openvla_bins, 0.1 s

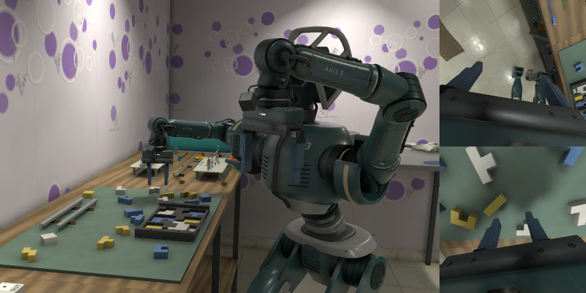R -227 129 1788, -2 99 16, -100 -2 -5, 48. L 91 46 898, -3 99 17, -66 -15 74, 110. Base. Camera 499, 3 -99 -17

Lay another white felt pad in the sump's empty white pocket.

125 127 140 128 142 130 112 128 128 128 128 128 128 255 128 128 128
